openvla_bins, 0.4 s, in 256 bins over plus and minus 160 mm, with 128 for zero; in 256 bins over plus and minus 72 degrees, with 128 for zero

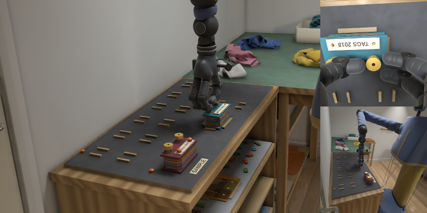R 157 0 1481, 7 93 36, -54 34 -77, 24, tips 0 -24 159, 15 23 160, -15 22 160. Base. Camera 617, -6 -93 -36

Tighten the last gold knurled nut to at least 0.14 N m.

127 129 128 122 60 101 40 128 128 128 128 128 128 128 128 128 128 128 128
